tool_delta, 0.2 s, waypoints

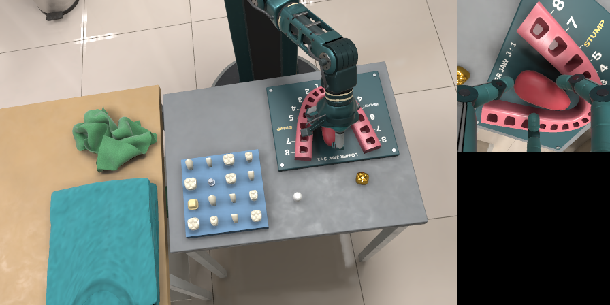R 134 1045 464, 0 100 5, -9 -5 100, 68, tips 0 -40 152, 38 22 152, -36 21 152. Base. Camera 1110, -12 92 37, 99 12 0

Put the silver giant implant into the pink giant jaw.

R529491487501500509489t500508500i493496500m506496500 B500500500
